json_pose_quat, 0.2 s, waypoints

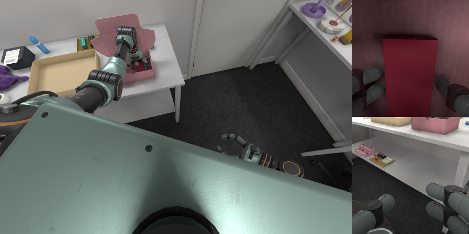R 278 -147 96, 24 91 -35, 97 -26 0, 35, tips 0 -26 146, 12 25 147, -12 25 147. L 627 420 21, 8 4 -100, -50 87 0, 60, tips 0 39 145, 12 -39 146, -12 -38 147. Base. Head 17 68. Camera 108 17 680, 36 11 -93, 29 -96 0
{"right": {"position": [0.278, -0.147, 0.096], "rotation": [0.348, -0.652, -0.499, -0.453], "gripper": 0.035, "thumb": [0.000, -0.026, 0.146], "index": [0.012, 0.025, 0.147], "middle": [-0.012, 0.025, 0.147]}, "left": {"position": [0.627, 0.420, 0.021], "rotation": [0.044, -0.259, 0.965, 0.011], "gripper": 0.060, "thumb": [0.000, 0.039, 0.145], "index": [0.012, -0.039, 0.146], "middle": [-0.012, -0.038, 0.147]}, "base": [0.000, 0.000, 0.000], "head": [0.299, 1.180]}

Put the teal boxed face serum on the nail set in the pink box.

{"right": {"position": [0.279, -0.148, 0.096], "thumb": [0.000, -0.027, 0.146]}, "left": {"position": [0.627, 0.420, 0.034], "gripper": 0.061}}
